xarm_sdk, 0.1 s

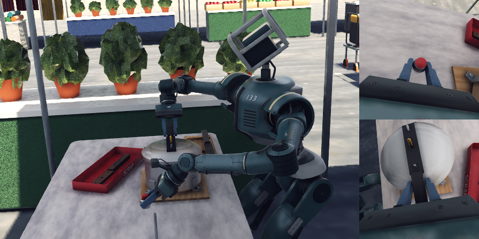R 395 -133 183, 15 55 -82, 96 -27 0, 33. L 597 220 80, 68 -30 -67, -40 -92 0, 31. Base. Camera 887 1583 793, -28 -91 -30, -95 31 -5
right.set_servo_cartesian([394.6, -132.9, 183.1, -179.8, -34.9, 74.2])
right.set_gripper_position(252)
left.set_servo_cartesian([596.8, 219.9, 80.5, 179.6, -48.1, -23.2])
left.set_gripper_position(242)
base.move(0.0, 0.0, 0.0)

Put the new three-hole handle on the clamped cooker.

right.set_servo_cartesian([394.8, -132.5, 182.9, -179.9, -34.8, 74.2])
right.set_gripper_position(343)
left.set_servo_cartesian([596.8, 220.1, 80.8, 179.7, -48.1, -23.2])
left.set_gripper_position(1)
